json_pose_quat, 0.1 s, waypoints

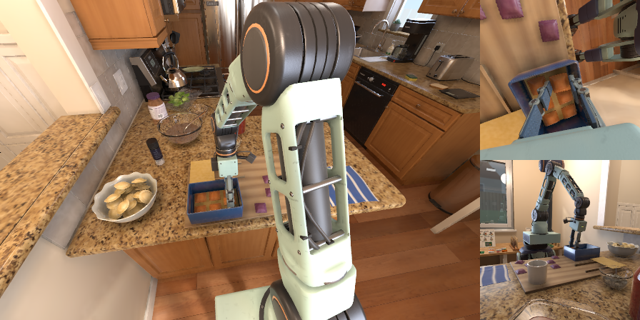R 396 96 996, -25 1 -97, -97 0 25, 42. Base. Camera 2 122 1553, 72 -12 -68, -16 -99 0
{"arm": {"position": [0.396, 0.096, 0.996], "rotation": [0.085, 0.702, -0.701, -0.090], "gripper": 0.042}, "base": [0.000, 0.000, 0.000]}

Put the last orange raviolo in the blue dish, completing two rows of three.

{"arm": {"position": [0.391, 0.096, 0.979], "rotation": [0.083, 0.704, -0.700, -0.089], "gripper": 0.040}, "base": [0.000, 0.001, 0.000]}
